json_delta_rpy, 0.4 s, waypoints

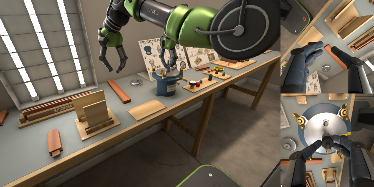R 501 -1 179, -9 -1 -100, -99 -5 9, 24, tips 0 -22 145, 12 20 146, -12 19 147. L 462 334 243, 0 0 -100, 75 67 0, 19, tips 0 18 145, 12 -18 147, -12 -17 147. Base. Camera -44 535 428, 73 -46 -50, -55 -83 -4

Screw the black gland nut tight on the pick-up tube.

{"right": {"position": {"x": 0.4, "y": -0.6, "z": -0.5}, "rotation": {"roll": 0.0, "pitch": -0.2, "yaw": -54.7}, "grip": 0.05, "thumb": {"thumb_x": 0.0, "thumb_y": 13.1, "thumb_z": -4.0}, "index": {"index_x": 0.0, "index_y": -9.5, "index_z": -2.9}, "middle": {"middle_x": 0.0, "middle_y": -11.1, "middle_z": -3.5}}, "left": {"position": {"x": 0.0, "y": -0.3, "z": 0.1}, "rotation": {"roll": 0.1, "pitch": 0.1, "yaw": -0.6}, "grip": 0.14, "thumb": {"thumb_x": 0.0, "thumb_y": -0.1, "thumb_z": -0.1}, "index": {"index_x": 0.0, "index_y": -0.4, "index_z": 0.3}, "middle": {"middle_x": 0.0, "middle_y": 0.1, "middle_z": 0.0}}, "base": {"forward": -0.2, "left": 0.1, "turn_left": 0.0}}
